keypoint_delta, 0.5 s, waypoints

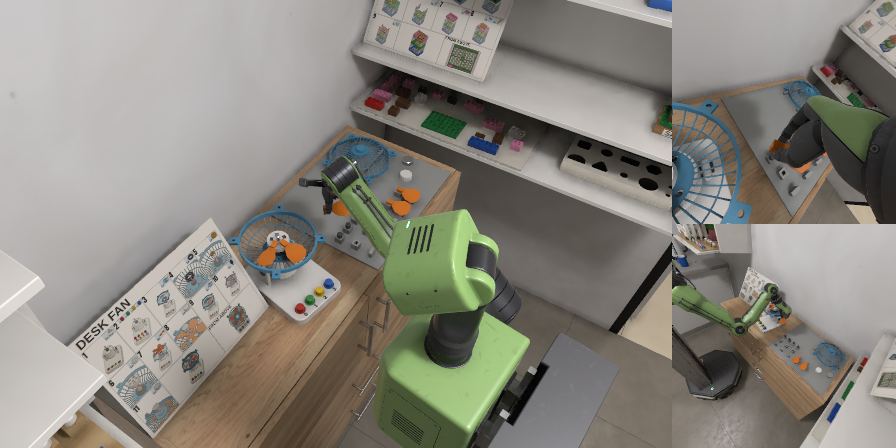R -10 1052 1009, -8 99 -6, 6 7 100, 1, tips 15 35 124, 18 58 126, 6 45 64, -10 43 57. Base. Camera 2041, 1 74 67, 100 -1 0

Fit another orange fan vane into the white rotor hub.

R416459414508502513491499502t502517495i501483494m500500499r500500500
